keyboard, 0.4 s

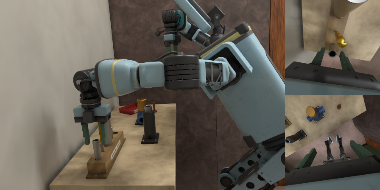R 148 117 1338, 0 100 0, 41 0 91, 110. L -185 326 810, 0 100 -1, 99 0 -16, 49. Base. Camera 445, -2 22 98, 100 8 0

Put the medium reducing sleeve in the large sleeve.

L> r1 x49
